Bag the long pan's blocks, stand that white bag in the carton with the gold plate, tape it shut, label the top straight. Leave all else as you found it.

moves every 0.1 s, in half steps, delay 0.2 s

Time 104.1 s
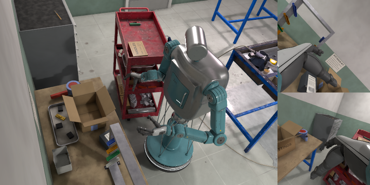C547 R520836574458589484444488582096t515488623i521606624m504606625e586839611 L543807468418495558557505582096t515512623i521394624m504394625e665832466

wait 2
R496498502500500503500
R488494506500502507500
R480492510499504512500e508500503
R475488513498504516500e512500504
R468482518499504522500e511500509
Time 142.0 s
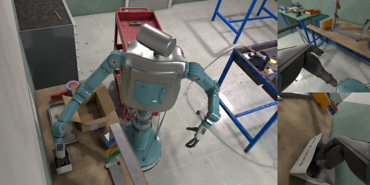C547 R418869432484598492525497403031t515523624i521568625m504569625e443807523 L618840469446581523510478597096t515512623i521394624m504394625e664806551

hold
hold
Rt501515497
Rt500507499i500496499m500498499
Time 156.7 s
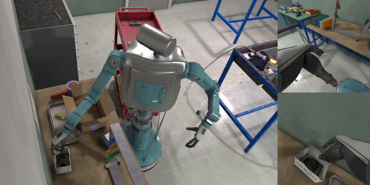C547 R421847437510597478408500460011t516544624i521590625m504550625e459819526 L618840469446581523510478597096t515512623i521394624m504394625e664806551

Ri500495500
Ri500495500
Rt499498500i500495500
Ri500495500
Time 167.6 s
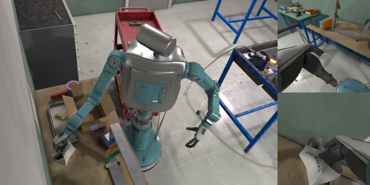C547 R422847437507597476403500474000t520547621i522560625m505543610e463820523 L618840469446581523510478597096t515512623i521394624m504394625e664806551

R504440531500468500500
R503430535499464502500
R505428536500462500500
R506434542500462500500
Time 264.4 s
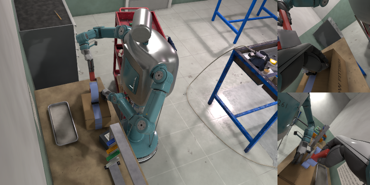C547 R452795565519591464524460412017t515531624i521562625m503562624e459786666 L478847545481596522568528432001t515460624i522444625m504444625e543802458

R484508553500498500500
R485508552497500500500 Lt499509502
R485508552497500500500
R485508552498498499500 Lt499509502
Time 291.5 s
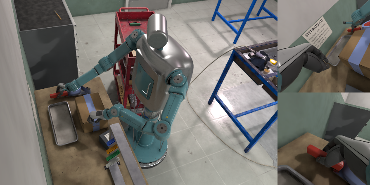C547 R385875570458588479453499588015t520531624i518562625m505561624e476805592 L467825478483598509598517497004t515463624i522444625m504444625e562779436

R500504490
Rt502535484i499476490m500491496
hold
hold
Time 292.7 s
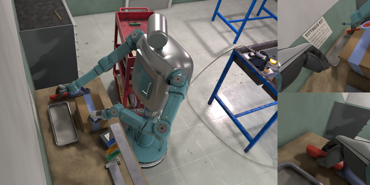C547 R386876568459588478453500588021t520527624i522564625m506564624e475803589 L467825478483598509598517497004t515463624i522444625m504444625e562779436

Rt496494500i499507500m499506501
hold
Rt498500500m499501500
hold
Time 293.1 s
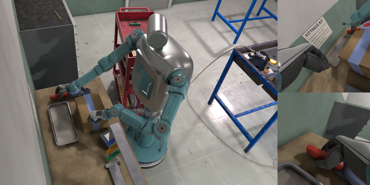C547 R386876568459588478453500588036t517521624i522572625m505571625e475803589 L467825478483598509598517497004t515463624i522444625m504444625e562779436

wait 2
R500498500
R502486501
R503472502
R503466502
R503468502
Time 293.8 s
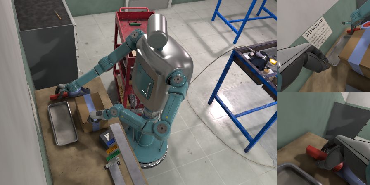C547 R386873568459588478453500588036t516521624i521572625m504572625e476806592 L467825478483598509598517497004t515463624i522444625m504444625e562779436

R503480500e499502517
Re496498509
hold
hold
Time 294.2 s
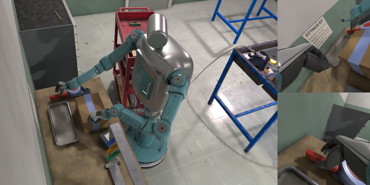C547 R387869568459588478453500588036t516521624i521572625m504572625e477807596 L467825477483598509598517497004t515463624i522444625m504444625e562779436

R498498499
R498488499e509492489 L500488500e506512509
R500470500e517478478 L500470500e511518521
R503458500e519462475 L502458501e512510527
R502456501e515454477 L502456501e509502527
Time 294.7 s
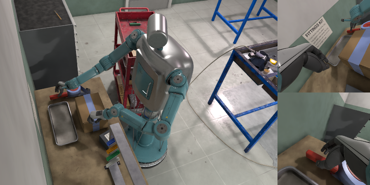C547 R386868568459588478453500588036t516521624i521572625m504572625e477807595 L466824478483598509598517497004t515463624i522444625m504444625e563780437

R500464500e510452477 L498464499e508502529
R500476500e507464480 L498478499e507510528
R500492500e505486486 Le504518521
hold
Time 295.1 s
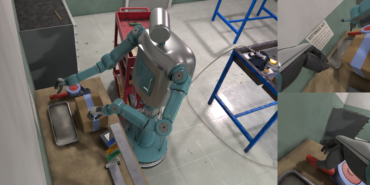C547 R386859568459588478453500588036t516521624i521572625m504572625e480798590 L467815478483598510598517497004t515463624i522444625m504444625e565781442

hold
hold
hold
R510486500t499504500i500496500m500496500
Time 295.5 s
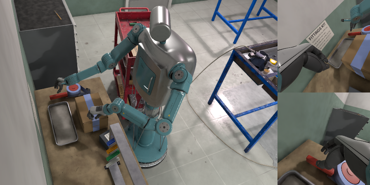C547 R386858568459588478453500588036t516521624i521572625m504572625e481796589 L467814478483598510598517497004t515463624i522444625m504444625e565784445

R522470501t499505500i500495500m500495500
R538448499507494500500t500501500i499500500m501500500e540542533
R554434491514486501500t501509498i499495499m500497499e535538550
R556438480521476499500t500501500i500499500m500499500e527528543
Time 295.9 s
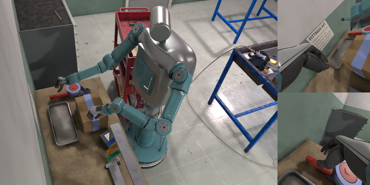C547 R390853568459588478453499588029t515525624i521569625m504568625e486802593 L467814478483598509598517497004t515463624i522444625m504444625e565783445

R548452474524472498500t500506499i500495499m500497499e519518527
R540462470525472497500t501516496i500489497m500494498
R535470471527472498500t500502500i500498500m500499500
R532474472526470499500t500493501i500505501m500502501
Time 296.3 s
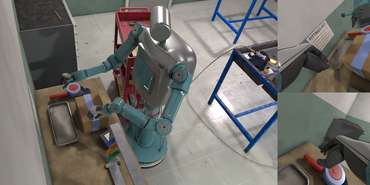C547 R400842565461591484440488579024t515528624i521566625m504567625e490806599 L467814478483598509598517497004t515463624i522444625m504444625e565783445

R533476470526470499500t499489503 L500500500
R533478467524470501500
R533478467525470504500
R537480465522470507500
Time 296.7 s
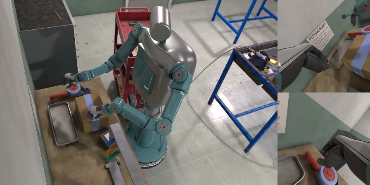C547 R407836559464593495425475561023t515529624i521566625m504567625e492807601 L467814478483598509598517497004t515463624i522444625m504444625e565783445

R541484463520470510500
R542486462519470515500e510506520
R545488461518470516500
R546492460514470518500
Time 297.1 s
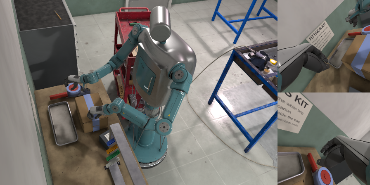C547 R415832552460592502415462538026t515526625i521568625m504567625e494809603 L467814478483598509598517497004t515463624i522444625m504444625e565783445

R546494460510470520500
R546496460509472522500
R546498460507472523500
R547500458506470525500
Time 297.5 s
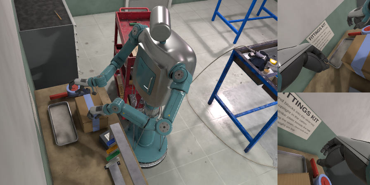C547 R424829544447585501416447514026t515526625i521568625m504567625e497810608 L467814477483598509598517497004t515463624i522444625m504444625e565783445

R549500459506470525500e504502521
R550500461507470523500
R550500461506468522500
R556500460504466521500
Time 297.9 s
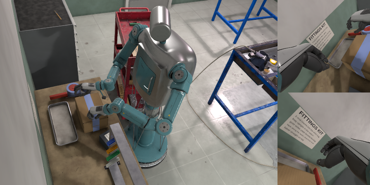C547 R434828534433574493426433493026t515526625i521568625m504567625e500812612 L467814478483598509598517497004t515463624i522444625m504444625e565783445

R560500461502466517500
R562502462502466514500
R564502463500464513500e494494518
R568504464500462510500
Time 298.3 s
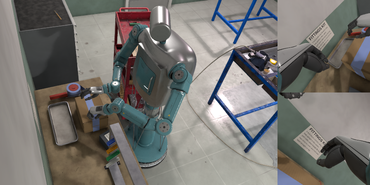C547 R446828525426564478442423474026t515526625i521568625m504567625e501812616 L467814478483598509598517497004t515463624i522444625m504444625e565783445

R572504465500462507500
R576504467499462502500
R576504467498462499500
R576504470498460496500
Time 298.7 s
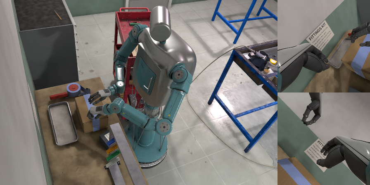C547 R461828517430558458457419460026t515526625i521568625m504567625e501811620 L467814478483598509598517497004t515463624i522444625m504444625e565783445

R576504470498460493500e486492509
R578506471498462493500e485492503
R576508470496462495500
R577516468496462495500
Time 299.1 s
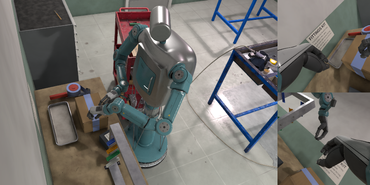C547 R478829509446559439468419450026t515526625i521568625m504567625e499810622 L467814478483598509598517497004t515463624i522444625m504444625e565783445

R578528467498462493500
R573550468498466493500
R560572471498474496500e502508461
R544588476500484497500
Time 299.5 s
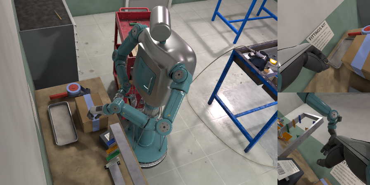C547 R496833502468559426479419444026t515526625i521568625m504567625e498810620 L467814478483598509598517497004t515463624i522444625m504444625e565783445

R527590481
R517572488498498499500
R509548494
R502524497
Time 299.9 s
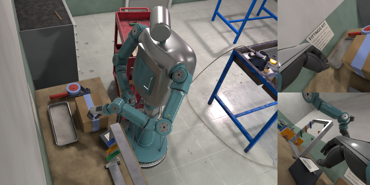C547 R507852496479559422485419443026t515526625i521568625m504567625e501812608 L467814477483598509598517497004t515463624i522444625m504444625e565783445

hold
hold
hold
R499510502
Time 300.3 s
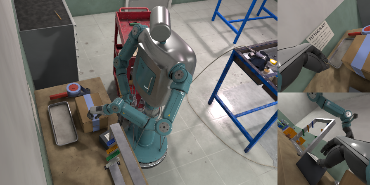C547 R508857495479558422485419444026t515526625i521568625m504567625e502813606 L467814478483598509598517497004t515463624i522444625m504444625e565783445

R500520500
R499526494
R497526488
R495518481
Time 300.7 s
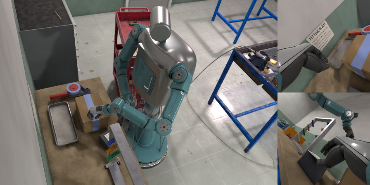C547 R508860495479558422485419443026t515526625i521568625m504567625e502813605 L467814478483598509598517497004t515463624i522444625m504444625e565783445

R494506475
R494500475
R493500480
R497500488
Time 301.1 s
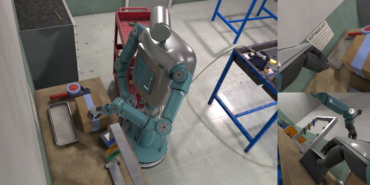C547 R506863491479558422485419444026t515526625i521568625m504567625e504813599 L467814477483598509598517497004t515463624i522444625m504444625e565783445

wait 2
R500500500
Rt500505499i500499500m500498500 Lt500503500i500497500m500497500
Rt500507499i500496500m500496500
Rt500506500m500496500
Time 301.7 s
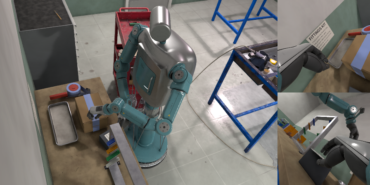C547 R506863489479559422485419443026t515526625i521568625m504567625e504812597 L467814478483598509598517497004t515463624i522444625m504443625e565783445

Ri500496500m500496500
Rt500503500i500496500m500496500
Rt500504500i500496500m500496500
Rt500504500i500496500m500495500
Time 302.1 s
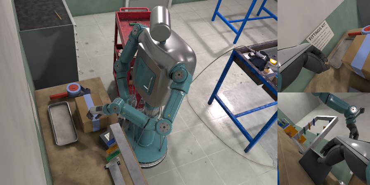C547 R506863489479559422485419443014t515533624i521562625m504562625e504812596 L467814478483598509598517497010t515466624i522441625m504441625e565783445

Rt500504500i500496500m500495500
Rt500504500i500496500m500495500
Rt500504500i500496500m500495500
Rt500504500i500496500m500499500
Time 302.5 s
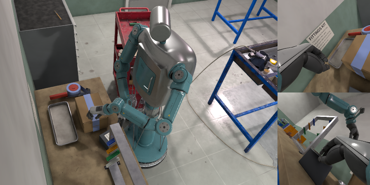C547 R506863489479559422485419443004t515538624i521557625m504556625e504812596 L467814478483598509598517497010t515466624i522441625m504441625e565783445

Rt500501500i500498500
Rt500504498i500498499m500498499
Rt501508497i500496498m500496498
Rt501510496i500494497m500495497
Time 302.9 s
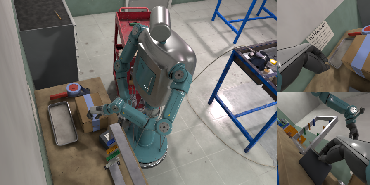C547 R506862489479558422485419444002t515539625i521556626m504556626e504812597 L467814478483598509598517497010t515466624i522441625m504441625e565783445

Rm500495498
hold
hold
Rt501507498
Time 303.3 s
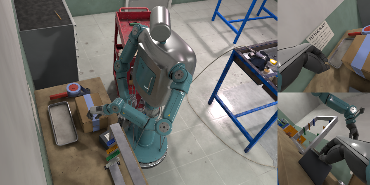C547 R506862489479558421485419444000t515542623i521556625m504555625e504812596 L467814478483598509598517497010t515466624i522441625m504441625e565783445

hold
hold
R500500500
R500494500
R500482500
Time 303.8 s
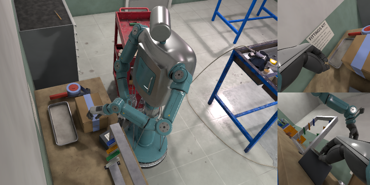C547 R506862489479558421485419444000t515541624i521556625m504555625e504812596 L467814478483598509598517497010t515466624i522441625m504441625e565783445

R502470501
R502454501
R500438500
R494430505499504502500i499495499
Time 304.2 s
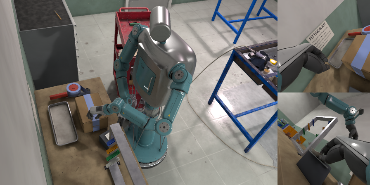C547 R506859489479559422485419443000t516543623i521554624m504552625e503812599 L467814477483598509598517497010t515466624i522441625m504441625e565783445

R489430511496510502500
R481438521490520503500
R474448528486528505500t500506498i500495498m501497499
R468456531485534506500
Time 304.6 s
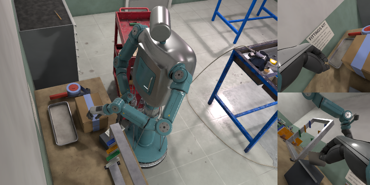C547 R505845490476558422484418444000t515543623i521554625m504552624e502813607 L467814478483598509598517497010t515466624i522441625m504441625e565783445

R468458531484534508500
R464460533485534506500
R456460537485534506500
R442466543485528503500 L498506506503498502500
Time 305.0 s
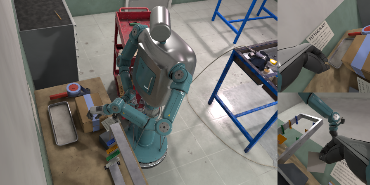C547 R498834496456549424476413458000t515543623i521553624m505552625e507814612 L467814478483598509598517497010t515466624i522441625m504441625e565783445

R427478552484522498500 L493512515508494503500
R415490555485512493500 L487522527514486505500
R410502555489502491500 L482530539518480509500
R409506553490496490500 L481536548521478511500
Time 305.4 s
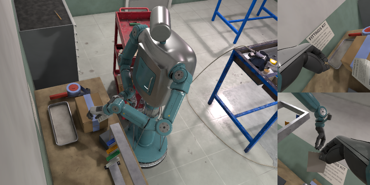C547 R485827506441540430470408473000t515543623i521553624m505552625e508814617 L466815479482598512598519499010t515466624i522441625m504441625e565785446

R409506553490496487500 L479538550523478513500
R409508553490496487500e450462539 L479540550525476514500
R413510554491496488500 L481540551523476513500
R439522549495496486500 L481540551524476511500
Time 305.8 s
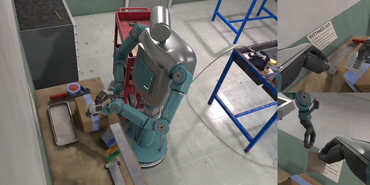C547 R463828519445539426462410481000t515543623i521553624m505552625e496806628 L461823490470592524595525521010t515466624i522441625m504441625e566798458

R471534541499498484500 L481540551524478511500
R501538528502500484500 L481538548523478513500
R521538519505500486500 L483534545521478511500
R527532511506500489500 L487526533516484509500
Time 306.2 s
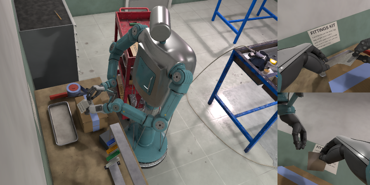C547 R452832528450541424454413483000t515543623i521553624m505552625e492803633 L457831500459585533588527539010t515466624i522441625m504441625e567806470

R522526507504500491500 L491518521509490504500
R513514503
L500502503
Rt501507498 L500500500
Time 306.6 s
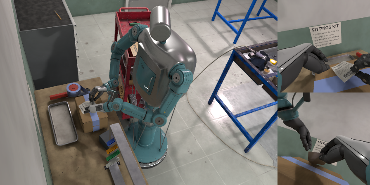C547 R457839531454548425447418480000t515543623i521553624m505552625e495803635 L453836508450578538581527552010t515466624i522441625m504441625e568812484

hold
R500500500 L499500502
R504502501500504500500 L494504511
R512506501500506500500 L490510523
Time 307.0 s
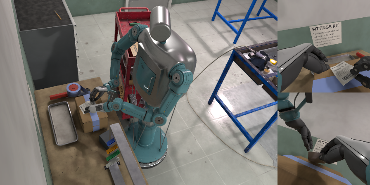C547 R458840531455548425446418480000t515543624i521553625m505552625e495803635 L453836508450578538581526553010t515466624i522441625m504441625e568812485

R518510503500510500500 L485518536
R522512504500512500500 L483520545
R520512503500510500500 L484518541
R514508501500508500500 L488514531
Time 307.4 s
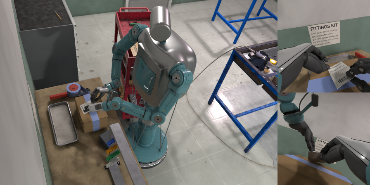C547 R460841532451548427445418482000t515543624i521553625m505552625e497805635 L451839513450578538581527553010t515466624i522441625m504441625e566813489

R506504502 L493508515
hold
L500500500
hold
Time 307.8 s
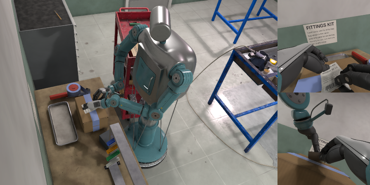C547 R463843532447548430445418485000t515543624i521553625m505552625e501807634 L449842519450578538581527553010t515466624i522441625m504441625e563813495

R500500500500502500500
R501500498498504499500
R502502497496506499500
R504502498491508498500
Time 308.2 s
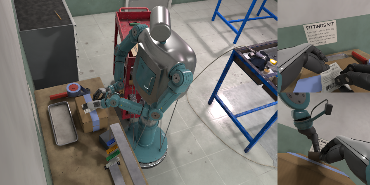C547 R463843532447548430444418486000t515543624i521553625m505552625e501807634 L449842519450578538581527553010t515466624i522441625m504441625e563813495

R504502498490510497500
R504500498491510496500
R501500498492508497500
hold
